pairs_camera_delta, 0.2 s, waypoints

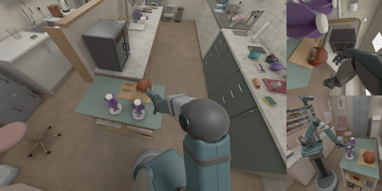R 89 -14 804, 38 -12 92, -77 -59 24, 62, tips 15 8 124, 21 86 125, 4 85 125. Base. Head 63 57. Camera 970, 0 -54 -84

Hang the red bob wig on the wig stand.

position x=+16 y=-1 z=+18 rotation rx=+6.0 ry=+4.1 rz=-5.5 grip=-1 thumb thumb_x=+0 thumb_y=+0 thumb_z=+0 index index_x=+0 index_y=+0 index_z=+0 middle middle_x=+0 middle_y=+0 middle_z=+0
